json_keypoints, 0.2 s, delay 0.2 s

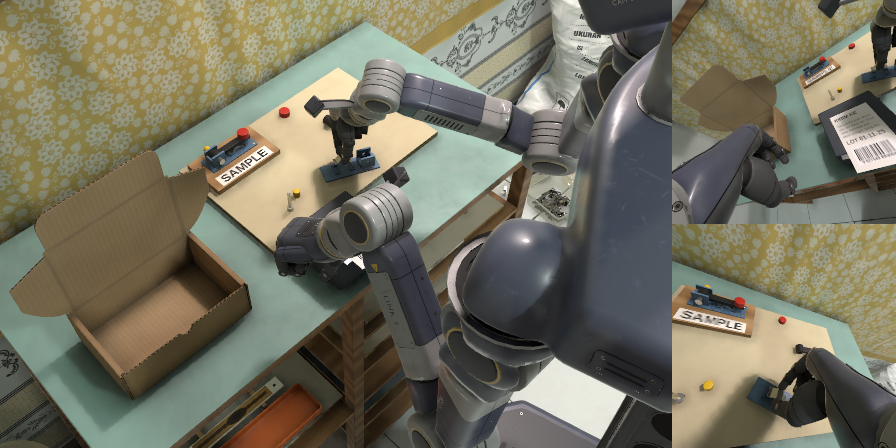R 541 -203 56, -2 17 -99, 77 -62 -12, 5, tips 15 32 125, 16 60 125, 6 44 72, -10 40 65, -21 39 59. L 401 95 145, 0 0 -100, -100 0 0, 10, tips 15 -29 124, 16 -65 126, 6 -43 74, -10 -40 66, -21 -39 60. Base. Camera -3 617 1056, 36 -52 -77, -84 -54 -3
{"right": {"points": [543.4, -223.2, 174.1, 531.4, -195.0, 57.5, 550.6, -210.3, 54.4], "thumb": [15.0, 32.3, 124.8], "index": [15.5, 60.4, 125.4], "middle": [6.1, 43.8, 72.4], "ring": [-9.9, 40.0, 64.6], "little": [-21.0, 38.9, 58.6]}, "left": {"points": [401.5, 94.6, 265.1, 386.1, 94.8, 145.1, 416.4, 94.8, 145.0], "thumb": [15.2, -28.8, 124.0], "index": [15.6, -64.8, 125.8], "middle": [6.2, -43.5, 74.4], "ring": [-9.8, -40.3, 66.4], "little": [-21.4, -39.0, 59.9]}, "base": [0.0, 0.0, 0.000]}

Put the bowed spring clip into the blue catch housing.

{"right": {"points": [543.7, -219.7, 156.3, 532.7, -196.5, 38.6, 549.1, -209.3, 36.4], "thumb": [15.4, 35.2, 124.1], "index": [15.5, 58.6, 124.9], "middle": [6.1, 43.6, 72.1], "ring": [-9.9, 40.1, 65.0], "little": [-20.7, 38.9, 58.6]}, "left": {"points": [401.4, 94.6, 265.1, 385.8, 94.8, 145.2, 416.3, 94.8, 145.1], "thumb": [15.4, -28.6, 124.0], "index": [15.5, -65.2, 125.8], "middle": [6.1, -43.5, 74.5], "little": [-21.1, -39.0, 60.0]}}
